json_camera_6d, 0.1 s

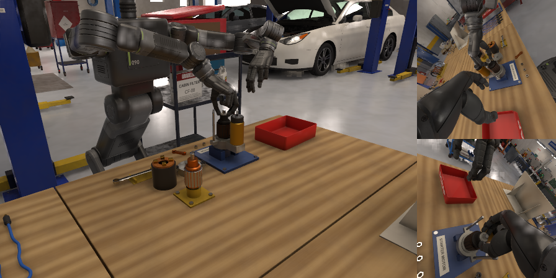R 55 -96 1090, 2 92 39, 99 3 -11, 20, tips 15 29 124, 23 64 125, 6 64 125, -10 41 61, -21 40 55. L 183 -203 1198, 2 92 39, 52 -34 78, 64, tips 15 -8 124, 23 -86 126, 6 -87 125, -10 -40 66, -21 -39 59. Base. Camera 1312, -2 -92 -39
{"right": {"position": [0.055, -0.096, 1.090], "rotation": [0.111, -0.389, 0.915, 0.994, 0.027, -0.109], "gripper": 0.020, "thumb": [0.015, 0.029, 0.124], "index": [0.023, 0.064, 0.125], "middle": [0.006, 0.064, 0.125], "ring": [-0.010, 0.041, 0.061], "little": [-0.021, 0.040, 0.055]}, "left": {"position": [0.183, -0.203, 1.198], "rotation": [-0.855, -0.187, 0.484, 0.519, -0.339, 0.785], "gripper": 0.064, "thumb": [0.015, -0.008, 0.124], "index": [0.023, -0.086, 0.126], "middle": [0.006, -0.087, 0.125], "ring": [-0.010, -0.040, 0.066], "little": [-0.021, -0.039, 0.059]}, "base": [0.000, 0.000, 0.000]}

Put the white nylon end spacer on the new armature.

{"right": {"position": [0.054, -0.103, 1.087], "rotation": [0.111, -0.388, 0.915, 0.994, 0.028, -0.108], "gripper": 0.003, "thumb": [0.015, 0.035, 0.123], "index": [0.023, 0.062, 0.124], "middle": [0.006, 0.061, 0.124], "ring": [-0.010, 0.041, 0.060], "little": [-0.021, 0.040, 0.055]}, "left": {"position": [0.183, -0.203, 1.198], "rotation": [-0.855, -0.187, 0.484, 0.519, -0.340, 0.784], "gripper": 0.064, "thumb": [0.015, -0.007, 0.124], "index": [0.023, -0.086, 0.125], "middle": [0.006, -0.087, 0.125], "ring": [-0.010, -0.040, 0.065], "little": [-0.021, -0.039, 0.058]}, "base": [0.000, 0.000, 0.000]}
